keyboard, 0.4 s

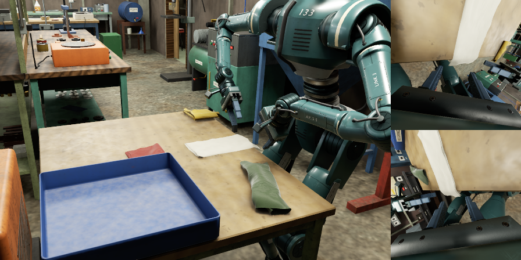R 167 470 1296, 21 65 -73, -21 76 61, 46. L 239 471 1125, -19 75 63, -32 -65 69, 62. Base. Camera 518, 1 37 93, 100 -2 0

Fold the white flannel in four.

R> d12 f14 s2 k7 e4 l4 L> d3 f3 s3 i2 q1 j1
